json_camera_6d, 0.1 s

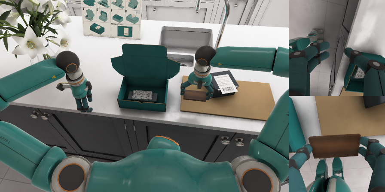R 232 -9 864, 8 56 83, 98 11 -17, 94, tips 0 -59 146, 12 52 147, -12 52 147. L -232 32 800, 5 60 80, 2 -80 60, 30, tips 0 24 145, 12 -22 146, -12 -23 146. Base. Camera 824, -5 -60 -80
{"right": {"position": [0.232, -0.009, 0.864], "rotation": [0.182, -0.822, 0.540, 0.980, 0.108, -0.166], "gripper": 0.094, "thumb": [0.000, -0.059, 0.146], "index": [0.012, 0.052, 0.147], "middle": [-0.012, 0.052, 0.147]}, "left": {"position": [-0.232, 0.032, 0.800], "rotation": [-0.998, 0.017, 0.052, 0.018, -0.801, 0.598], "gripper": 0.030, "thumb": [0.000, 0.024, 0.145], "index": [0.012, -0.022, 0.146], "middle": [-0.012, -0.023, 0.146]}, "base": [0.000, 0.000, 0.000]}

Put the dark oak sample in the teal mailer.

{"right": {"position": [0.180, -0.021, 0.874], "rotation": [0.165, -0.829, 0.535, 0.983, 0.095, -0.156], "gripper": 0.079, "thumb": [0.000, -0.033, 0.146], "index": [0.012, 0.031, 0.146], "middle": [-0.012, 0.032, 0.146]}, "left": {"position": [-0.232, 0.032, 0.801], "rotation": [-0.998, 0.017, 0.053, 0.018, -0.801, 0.599], "gripper": 0.030, "thumb": [0.000, 0.024, 0.145], "index": [0.012, -0.023, 0.146], "middle": [-0.012, -0.023, 0.146]}, "base": [0.000, 0.000, 0.000]}
